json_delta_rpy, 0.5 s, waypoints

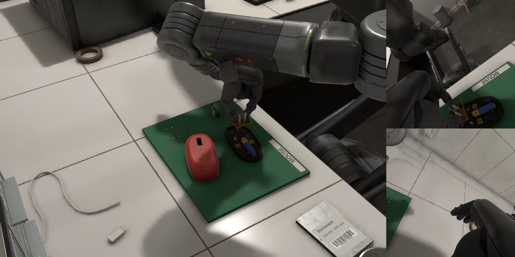R 436 20 1000, 0 0 -100, 100 0 0, 96, tips 15 -12 123, 21 106 124, 4 106 125, -13 107 122, -28 104 102. L 430 229 836, 0 0 -100, 98 21 0, 4, tips 15 -33 124, 16 -61 125, 6 -45 63, -10 -43 56, -22 -41 51. Camera 681 812 1339, -19 -74 -65, -96 29 -4

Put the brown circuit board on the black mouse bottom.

{"right": {"position": {"x": 0.0, "y": 0.1, "z": 0.0}}, "left": {"position": {"x": -2.1, "y": -5.4, "z": -28.7}, "rotation": {"roll": -0.1, "pitch": 0.2, "yaw": -8.0}, "grip": 0.00, "thumb": {"thumb_x": 1.5, "thumb_y": -9.7, "thumb_z": -3.3}, "index": {"index_x": 1.3, "index_y": 10.1, "index_z": -3.1}, "ring": {"ring_x": -0.1, "ring_y": 0.6, "ring_z": 0.2}, "little": {"little_x": 0.5, "little_y": 0.2, "little_z": 0.6}}}
